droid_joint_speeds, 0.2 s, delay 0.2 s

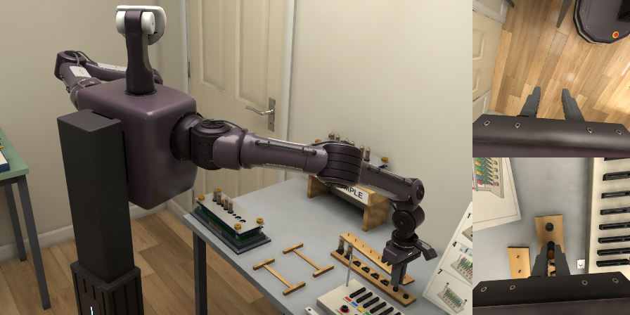R joints 89 69 -124 60 -58 16 12, 433 -598 846, 0 0 -100, -96 28 0, 10. L joints 120 71 -133 105 -74 5 -148, 428 391 963, 0 0 -100, -100 -1 0, 36. Torso joints 779. Base. Camera -716 -944 1741, 70 57 -42, 63 -77 1

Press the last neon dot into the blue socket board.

[0.25, 0.28, 0.20, 0.80, -0.31, -0.45, 0.37, 1.00, 0.00, 0.00, 0.00, 0.00, 0.00, 0.00, 0.00, 0.68, 0.000, 0.000, 0.000, 0.00]
